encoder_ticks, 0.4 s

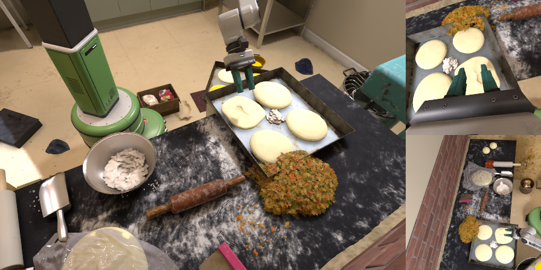R joints -66 82 114 130 -43 -32 147, 709 -109 114, 48 -58 -66, -77 -63 0, 35. Torso joints 492. Camera 714 -743 653, -14 58 -80, 96 28 4
1298,2981,3348,3528,1562,1681,3716,35,492

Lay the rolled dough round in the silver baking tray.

1216,2998,3285,3585,1460,1682,3800,35,492
